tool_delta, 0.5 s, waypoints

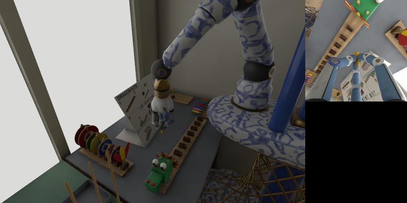R 29 416 565, 1 100 3, -92 0 38, 4, tips 0 -7 145, 10 6 146, -10 6 145. Base. Camera 592, -2 46 89, 100 4 0

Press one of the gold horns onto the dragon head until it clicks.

R603475508500500500538t500530476i461478458m539480461
